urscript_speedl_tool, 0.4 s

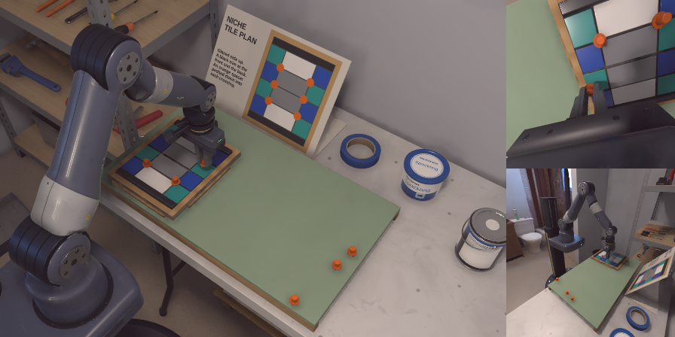R -126 1067 942, 0 100 0, -80 0 60, 13. Base. Camera 1917, 0 76 65, 100 0 0

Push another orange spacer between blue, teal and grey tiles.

speedl(in_tool([0.046, 0.084, 0.055, 0.00, -0.01, -0.20]), a=5)
rq_move(237)
set_base([0.000, 0.000, 0.000])
